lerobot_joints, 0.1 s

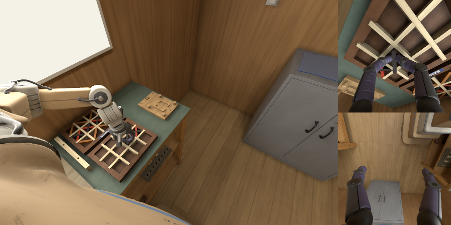R joints -15 133 18 136 -56 25 67, 264 -375 343, 0 0 -100, 0 100 0, 126, tips 0 -74 146, 0 74 147. L joints 31 63 -57 101 -65 -32 67, 301 417 47, 11 4 -99, -68 73 -5, 3, tips 0 9 145, 0 -11 147. Torso joints 626. Base. Head 31 49. Camera 81 41 692, 56 34 -75, 52 -85 0
{"right_j1.pos": -15.2, "right_j2.pos": 133.0, "right_j3.pos": 18.1, "right_j4.pos": 136.3, "right_j5.pos": -56.4, "right_j6.pos": 25.5, "right_j7.pos": 67.1, "right_grip.pos": 100, "right_thumb_x.pos": 0.0, "right_thumb_y.pos": -74.4, "right_thumb_z.pos": 146.1, "right_index_x.pos": 0.0, "right_index_y.pos": 73.6, "right_index_z.pos": 146.7, "left_j1.pos": 30.9, "left_j2.pos": 62.5, "left_j3.pos": -57.5, "left_j4.pos": 101.1, "left_j5.pos": -65.3, "left_j6.pos": -32.1, "left_j7.pos": 66.8, "left_grip.pos": 2, "left_thumb_x.pos": 0.0, "left_thumb_y.pos": 8.8, "left_thumb_z.pos": 145.2, "left_index_x.pos": 0.0, "left_index_y.pos": -10.6, "left_index_z.pos": 146.5, "t1.pos": 625.5, "forward.pos": 0.0, "left.pos": 0.0, "turn_left.pos": 0.0, "pan.pos": 31.4, "tilt.pos": 48.8}

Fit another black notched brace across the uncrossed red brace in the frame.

{"right_j1.pos": -15.2, "right_j2.pos": 133.0, "right_j3.pos": 18.1, "right_j4.pos": 136.3, "right_j5.pos": -56.4, "right_j6.pos": 25.5, "right_j7.pos": 67.0, "right_grip.pos": 100, "right_thumb_x.pos": 0.0, "right_thumb_y.pos": -74.4, "right_thumb_z.pos": 146.1, "right_index_x.pos": 0.0, "right_index_y.pos": 73.6, "right_index_z.pos": 146.8, "left_j1.pos": 31.1, "left_j2.pos": 62.2, "left_j3.pos": -57.3, "left_j4.pos": 99.5, "left_j5.pos": -65.6, "left_j6.pos": -30.0, "left_j7.pos": 65.8, "left_grip.pos": 0, "left_thumb_x.pos": 0.0, "left_thumb_y.pos": -19.3, "left_thumb_z.pos": 127.4, "left_index_x.pos": 0.0, "left_index_y.pos": 32.4, "left_index_z.pos": 114.5, "t1.pos": 625.5, "forward.pos": 0.2, "left.pos": 0.0, "turn_left.pos": 0.0, "pan.pos": 31.4, "tilt.pos": 48.8}
